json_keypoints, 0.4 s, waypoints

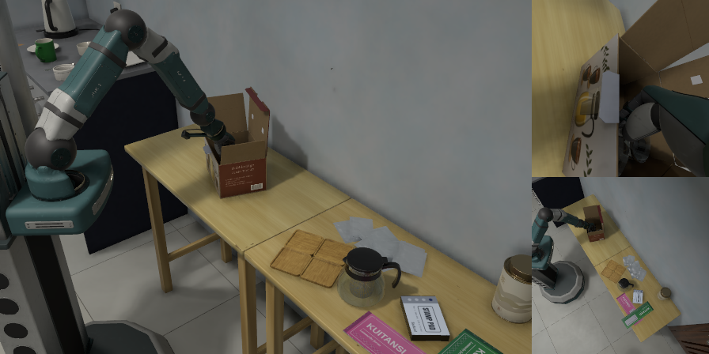R 467 361 75, 19 -24 -95, 40 90 -15, 0, tips 15 39 124, 21 52 126, 4 54 125. Base. Camera 550 -1075 923, 2 85 -53, 100 -3 -1
{"arm": {"points": [444.7, 390.4, 189.2, 463.0, 352.1, 76.5, 471.0, 370.2, 73.4], "thumb": [15.1, 39.2, 124.5], "index": [21.1, 51.6, 125.7], "middle": [3.8, 53.8, 125.5]}, "base": [0.0, 0.0, 0.000]}

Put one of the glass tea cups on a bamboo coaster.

{"arm": {"points": [444.6, 390.7, 202.1, 463.0, 352.3, 89.4, 471.0, 370.4, 86.4], "thumb": [17.1, 57.4, 117.2], "index": [19.5, 37.7, 120.4], "middle": [4.8, 48.0, 122.1]}}
